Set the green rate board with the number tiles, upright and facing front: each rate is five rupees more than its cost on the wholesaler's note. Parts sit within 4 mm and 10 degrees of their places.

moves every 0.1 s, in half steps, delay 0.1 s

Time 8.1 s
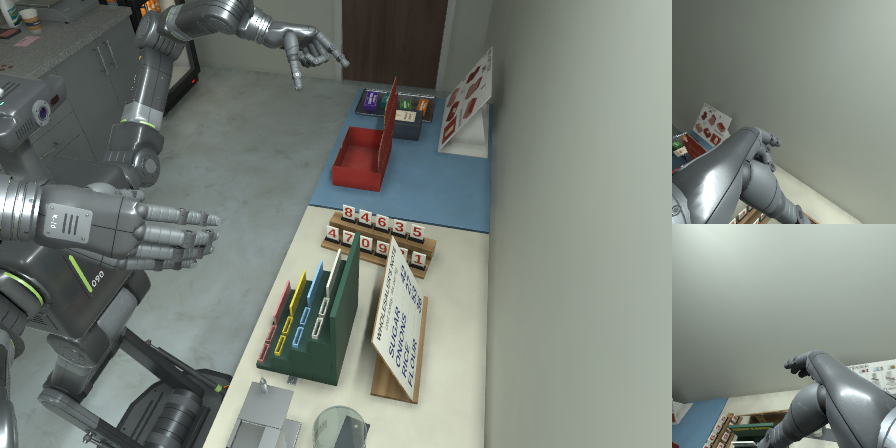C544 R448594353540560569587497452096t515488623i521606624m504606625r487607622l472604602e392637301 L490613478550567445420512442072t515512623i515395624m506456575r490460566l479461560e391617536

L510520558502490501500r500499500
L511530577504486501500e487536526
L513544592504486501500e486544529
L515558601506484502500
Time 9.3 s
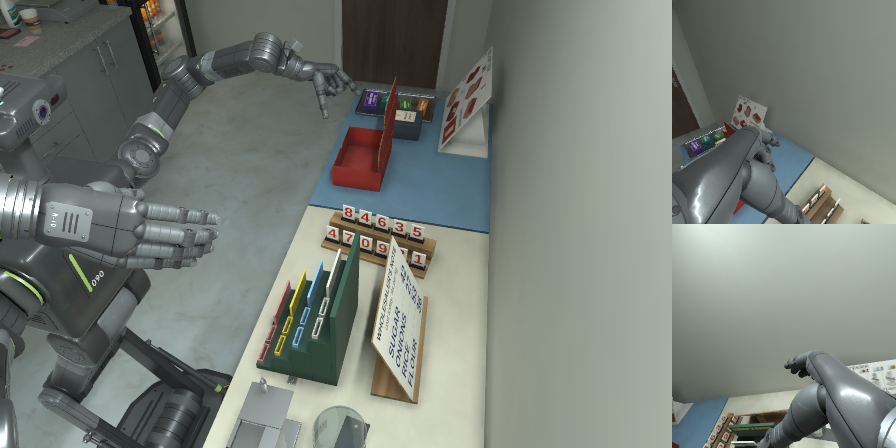C544 R448594354540560569587497452096t515488623i521606624m504606625r487607622l472604602e392637301 L502657518549580465429513431072t515512623i515395624m506456575r490460566l479461559e394652550

L540594448524516510500e566566486
Re498500499 L539580436527518509500e570556479
L536564427528518505500e570544477
L533546420529520501500e565530473
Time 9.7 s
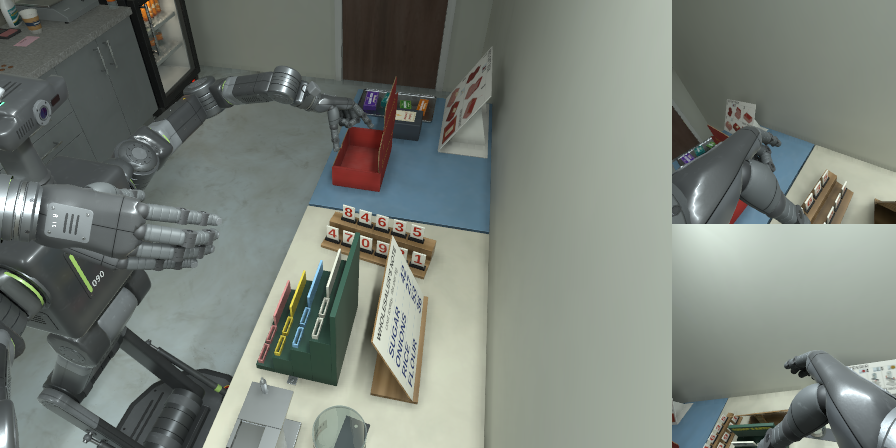C544 R448594354540560569587497452096t515488623i521606624m504606625r487607622l472604602e392637301 L510676507539588475420519443072t515512623i515395624m506456575r490460566l479461559e409667547

L527536420527520499500e562524469
L523522425525518498500e555514471
L517514434523514498500e549506471
L515506444519512497500e539498477
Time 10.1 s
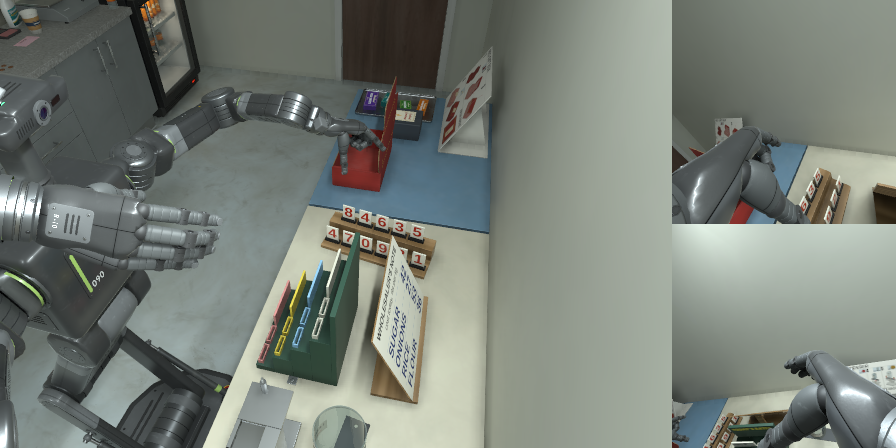C544 R448594354540560569587497452096t515488623i521606624m504606625r487607622l472604602e392637301 L515682495537592485414528456072t515512623i515395624m506456575r490460566l479461559e418670542

L509502459516510496500
L505500472511508497500
L500498485
hold
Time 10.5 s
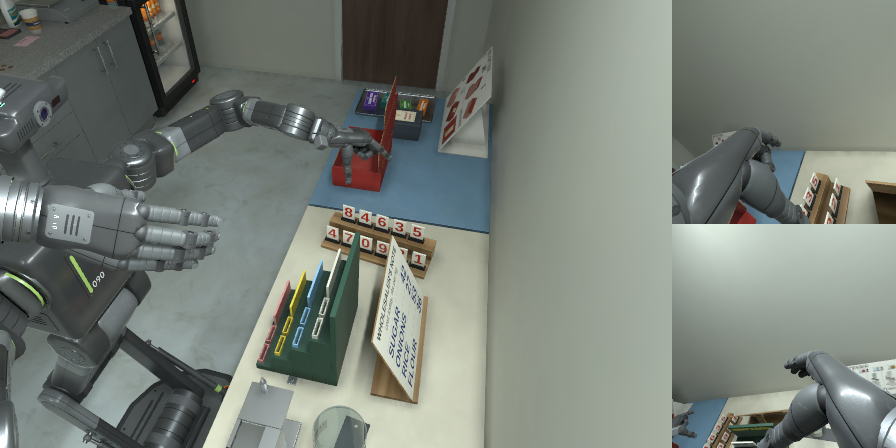C544 R448594353540560569587497452096t515488623i521606624m504606625r487607622l472604602e392637301 L517683488538592492413533465072t515512623i515395624m506456575r490460566l479461559e424670539

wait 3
L497496497
L497494497
hold
L496496499
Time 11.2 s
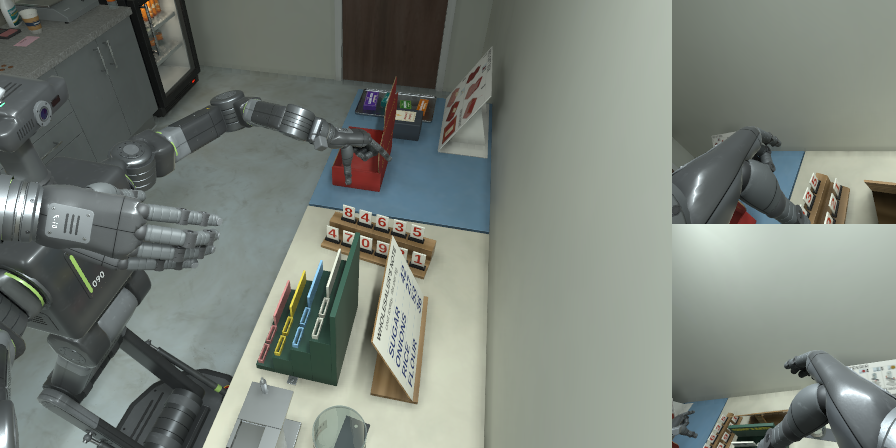C544 R448594354540560569587497452096t515488623i521606624m504606625r487607622l472604602e392637301 L517683487538592492413533465072t515512623i515395624m506456575r490460566l479461559e425670538

hold
hold
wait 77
L510492501t500497501i500509502
L523490500t500491502i500514502
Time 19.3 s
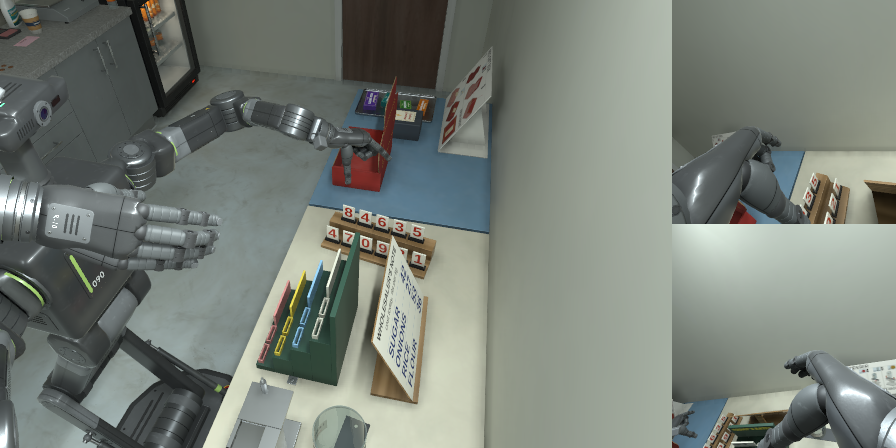C544 R448594354540560569587497452096t515488623i521606624m504606625r487607622l472604602e392637301 L517683488538592492413533465070t515512623i515397624m506456575r490460566l479461559e425670538

L541504502498496501500t500489501i500516501
L551530503495492503500t500488500i500512500
L553560503492484506500t500490500i500511500
L545580501487476509500t500489500i500512500
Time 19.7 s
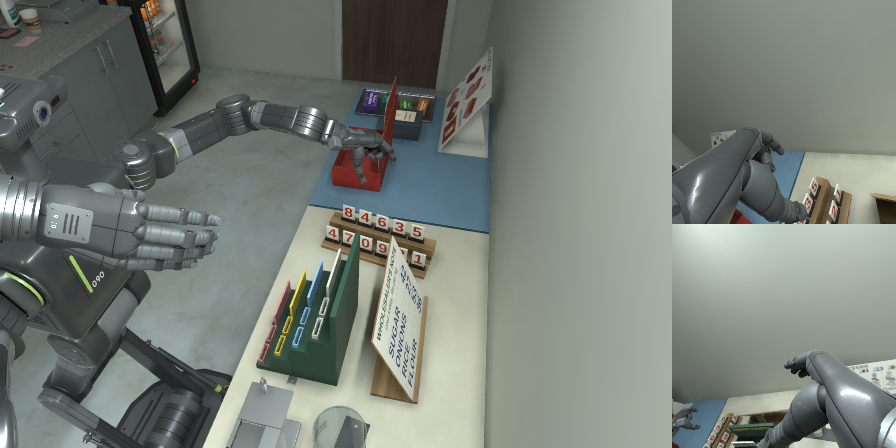C544 R448594353540560569587497452096t515488623i521606624m504606625r487607622l472604602e392637301 L525686488537592491413531461049t515499624i515414625m506456575r490460566l479461559e429671535

L537584501485470511500t500488500i500512500
L529578499483466510500t500490500i500512500
L525568498483466510500t500490500i500513500e529518466
L523562498483466510500t500491500i500506500
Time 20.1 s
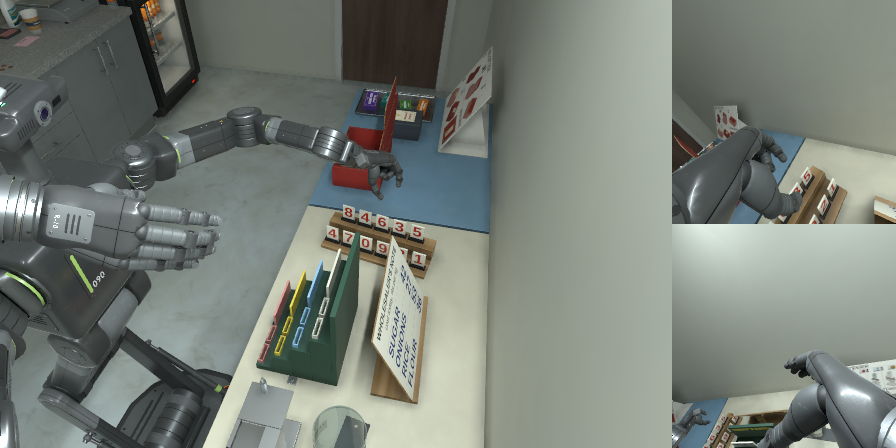C544 R448594353540560569587497452096t515488623i521606624m504606625r487607622l472604602e392637301 L533702488532594488421520442028t515486625i515429626m506456575r490460566l479461559e435677529

L523560500483466510500t500490500i500506500
L521562499485466511500t500489500
L519564499485464511500t500497499i500506499r500500499
L519566499485466511500t501488497i502514496m500500497r500500498l500500498
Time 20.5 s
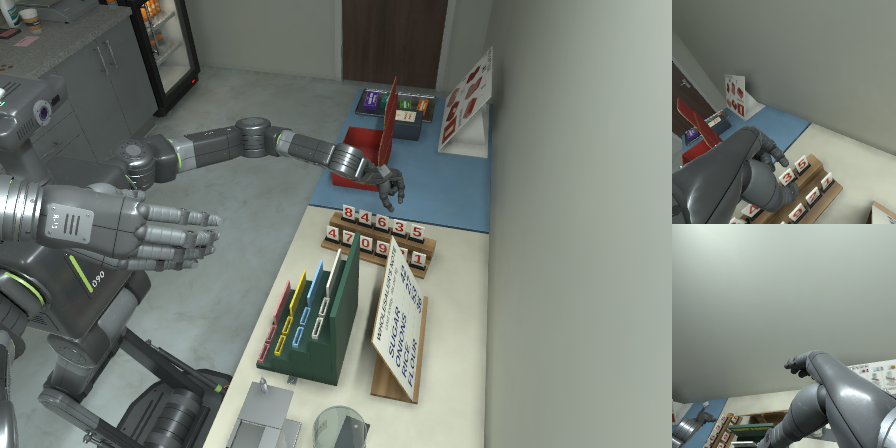C544 R448594353540560569587497452096t515488623i521606624m504606625r487607622l472604602e392637301 L538716488528595484438505422011t515473625i515437626m506456575r490459566l479461559e442682520

L518578501485466509500t500497500i500499500m500500499r500501500l500501500
L520586503486470507500t500492499i501505499m500500499r500500499l501500500
L516584502490478506500t499503501i499493502m500500502r500500501l500500501
L510574503495486503500t499502501
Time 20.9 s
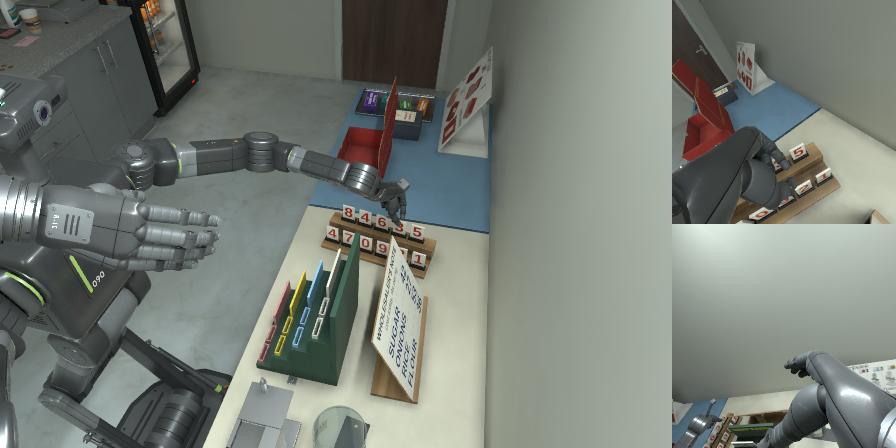C544 R448594353540560569587497452096t515488623i521606624m504606625r487607622l472604602e392637301 L541730488527594481453495412002t515467623i516443624m506456573r490460565l479461559e445687513

L503554503m500500501e504514485
L499538502
L499516502
hold
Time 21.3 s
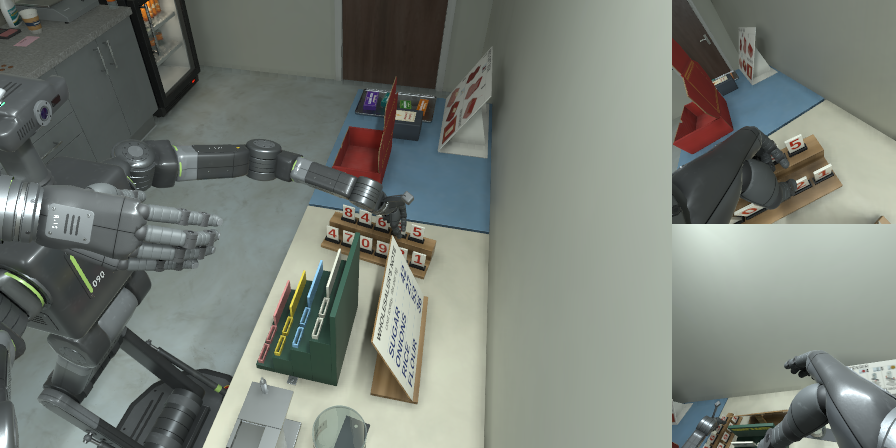C544 R448594353540560569587497452096t515488623i521606624m504606625r487607622l472604602e392637301 L543741489527594481457494410008t515470625i516438626m506456575r490460566l478461559e446690509

L498498499
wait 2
L500512500
L502528501
L502550501
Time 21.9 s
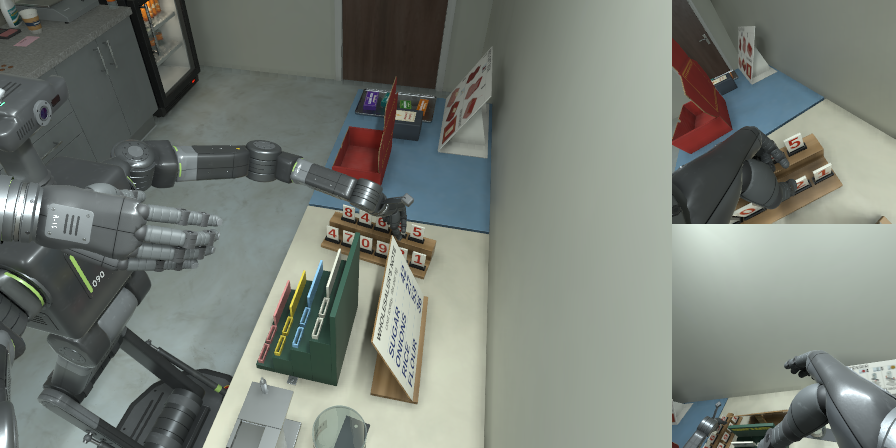C544 R448594353540560569587497452096t515488623i521606624m504606625r487607622l472604602e392637301 L543743489527594481457494410008t515470625i516438626m506456575r490460566l478461559e446691509

L500560500498500499500
L498562499
L498556499
L498542501
